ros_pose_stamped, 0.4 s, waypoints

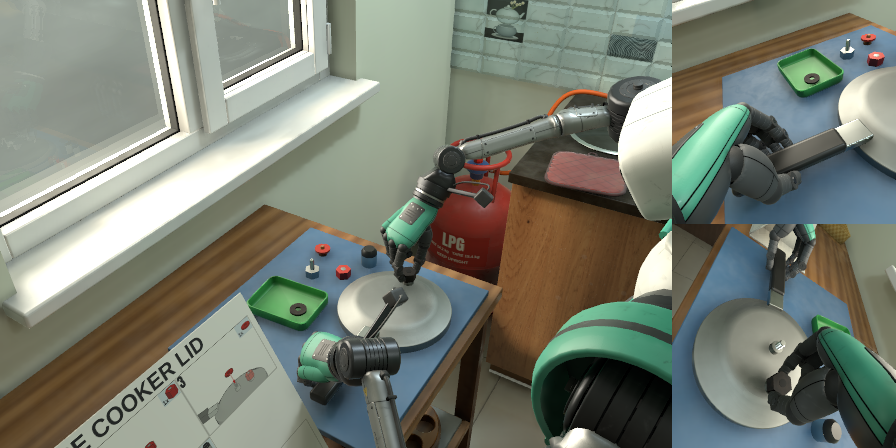R 514 -102 71, 1 -1 -100, 18 98 -1, 10, tips 16 29 124, 15 65 125, 7 45 63, -10 43 56, -22 42 51. L 476 145 45, 9 -40 -91, -99 -12 -4, 26, tips 15 -25 124, 21 -66 126, 4 -66 125, -12 -66 122, -28 -65 109. Base. Camera -2 690 819, 54 -62 -56, -76 -64 -3
right_pose: {position: {x: 0.5138, y: -0.1023, z: 0.0710}, orientation: {x: 0.092, y: 0.996, z: -0.005, w: 0.005}}
right_gripper: {position: 0.0105}
right_thumb: {thumb_x: 0.0156, thumb_y: 0.0293, thumb_z: 0.1240}
right_index: {index_x: 0.0152, index_y: 0.0645, index_z: 0.1250}
right_middle: {middle_x: 0.0067, middle_y: 0.0450, middle_z: 0.0629}
right_ring: {ring_x: -0.0100, ring_y: 0.0433, ring_z: 0.0558}
right_little: {little_x: -0.0216, little_y: 0.0416, little_z: 0.0512}
left_pose: {position: {x: 0.4764, y: 0.1450, z: 0.0449}, orientation: {x: 0.730, y: -0.650, z: 0.170, w: 0.125}}
left_gripper: {position: 0.0261}
left_thumb: {thumb_x: 0.0151, thumb_y: -0.0251, thumb_z: 0.1243}
left_index: {index_x: 0.0212, index_y: -0.0662, index_z: 0.1255}
left_middle: {middle_x: 0.0039, middle_y: -0.0662, middle_z: 0.1253}
left_ring: {ring_x: -0.0123, ring_y: -0.0656, ring_z: 0.1216}
left_little: {little_x: -0.0276, little_y: -0.0649, little_z: 0.1088}
base: {forward: 0.0000, left: 0.0000, turn_left: 0.000}

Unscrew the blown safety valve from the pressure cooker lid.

right_pose: {position: {x: 0.5149, y: -0.1021, z: 0.0707}, orientation: {x: -0.342, y: 0.940, z: -0.002, w: 0.001}}
right_gripper: {position: 0.0000}
right_thumb: {thumb_x: 0.0162, thumb_y: 0.0473, thumb_z: 0.1185}
right_index: {index_x: 0.0185, index_y: 0.0467, index_z: 0.1192}
right_middle: {middle_x: 0.0066, middle_y: 0.0448, middle_z: 0.0629}
right_ring: {ring_x: -0.0103, ring_y: 0.0428, ring_z: 0.0560}
right_little: {little_x: -0.0210, little_y: 0.0410, little_z: 0.0516}
left_pose: {position: {x: 0.4767, y: 0.1452, z: 0.0445}, orientation: {x: 0.730, y: -0.650, z: 0.170, w: 0.125}}
left_gripper: {position: 0.0111}
left_thumb: {thumb_x: 0.0144, thumb_y: -0.0570, thumb_z: 0.1123}
left_index: {index_x: 0.0208, index_y: -0.0500, index_z: 0.1204}
left_middle: {middle_x: 0.0041, middle_y: -0.0582, middle_z: 0.1223}
left_ring: {ring_x: -0.0118, ring_y: -0.0615, ring_z: 0.1201}
left_little: {little_x: -0.0271, little_y: -0.0626, little_z: 0.1084}
